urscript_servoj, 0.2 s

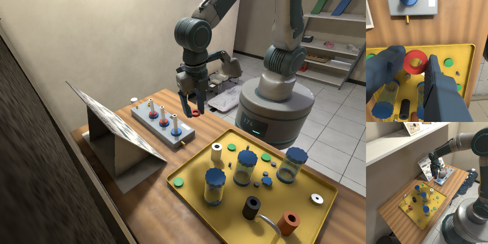R joints 6 18 108 2 59 -82, 500 -40 201, -9 3 -100, -96 26 9, 32. Torso joints 142. Base. Camera 857 328 569, -47 -61 -64, -77 63 -4
servoj([0.0978, 0.3225, 1.8846, 0.0266, 1.0211, -1.4231])
rq_move(163)
set_torso([0.142])
set_base([0.000, 0.000, 0.0000])

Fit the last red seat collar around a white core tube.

servoj([0.1967, 0.3616, 1.8329, 0.0055, 1.0326, -1.5095])
rq_move(251)
